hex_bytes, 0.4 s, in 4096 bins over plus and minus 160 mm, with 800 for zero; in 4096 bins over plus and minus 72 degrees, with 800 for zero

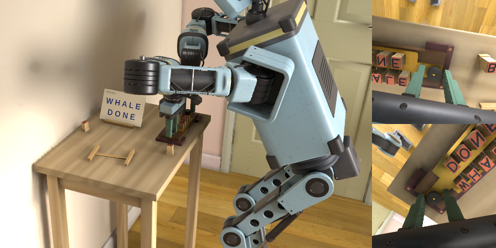R 48 827 1693, 0 100 0, -83 0 -57, 33. L -11 827 1521, -1 100 1, -39 0 -92, 33. Base. Camera 863, 2 46 89, 100 -5 0

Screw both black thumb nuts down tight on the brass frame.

8077FB7F77FB7FF28EB368037FC80080480829CB37800800800
